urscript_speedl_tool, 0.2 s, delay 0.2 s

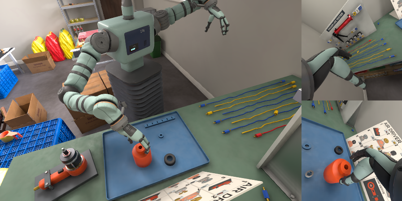R -97 499 330, 1 100 0, 84 0 -54, 65, tips 12 1 104, 20 78 105, 5 78 105. L 309 247 813, 0 100 0, -68 0 74, 81, tips 13 10 103, 18 -89 104, 3 -90 105. Base. Camera 609, -6 64 77, 100 10 0

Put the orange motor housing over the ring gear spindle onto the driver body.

speedl(in_tool([0.003, 0.002, 0.016, 0.00, 0.00, 0.00]), a=5) # right
rq_move(90) # right
set_thumb([0.000, 0.009, 0.000]) # right
set_index([0.000, 0.000, 0.000]) # right
set_middle([0.000, -0.006, 0.000]) # right
speedl(in_tool([0.000, 0.000, 0.000, 0.00, 0.00, 0.00]), a=5) # left
rq_move(0) # left
set_thumb([0.000, 0.000, 0.000]) # left
set_index([0.000, 0.000, 0.000]) # left
set_middle([0.000, 0.000, 0.000]) # left
set_base([0.000, 0.000, 0.00])
